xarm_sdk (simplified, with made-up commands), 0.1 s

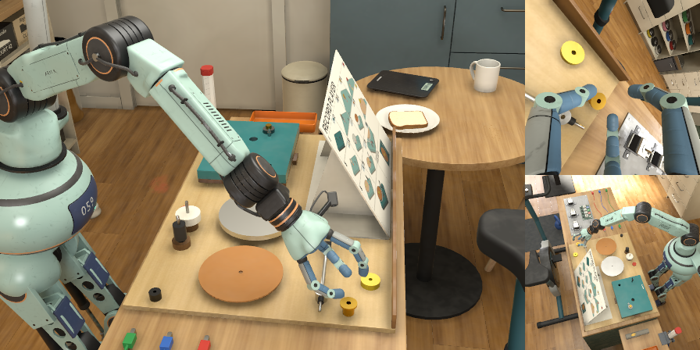R 731 -307 91, 70 -13 -71, 19 -91 36, 49, tips 0 -33 146, 28 16 146, -28 16 146. Base. Camera 760 -1206 869, -16 83 -53, 99 16 -5
arm.set_servo_cartesian([730.6, -307.2, 91.0, 153.3, -37.7, 29.0])
arm.set_gripper_position(294)
arm.move_thumb(0.0, -32.8, 146.3)
arm.move_index(27.7, 16.4, 146.2)
arm.move_middle(-28.3, 16.5, 146.4)
base.move(0.0, 0.0, 0.0)

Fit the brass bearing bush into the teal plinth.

arm.set_servo_cartesian([735.2, -312.6, 77.5, 153.3, -37.7, 29.1])
arm.set_gripper_position(290)
arm.move_thumb(0.0, -33.1, 146.2)
arm.move_index(27.5, 16.1, 146.2)
arm.move_middle(-28.3, 16.3, 146.4)
